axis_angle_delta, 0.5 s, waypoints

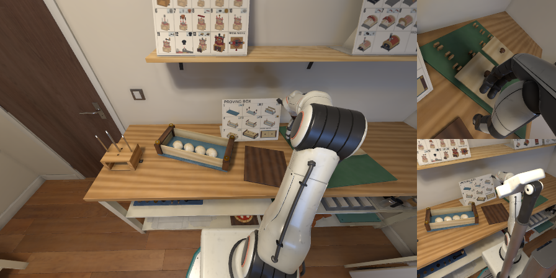R 651 -364 1037, 0 0 -100, 24 -97 0, 47, tips 21 33 176, 34 101 178, 9 100 178, -14 57 93, -30 55 84. Base. Head 0 44. Camera 24 155 1615, 72 0 -70, 0 -100 0

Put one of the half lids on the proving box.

position: 1.8 -17.0 -1.2; rotation: -0.15 -0.08 -0.99 7.4; gripper: 4.6; thumb: 0.0 0.0 0.0; index: 0.0 0.0 0.0; middle: 0.0 0.0 0.0; ring: 0.0 0.0 0.0; little: 0.1 0.0 0.0
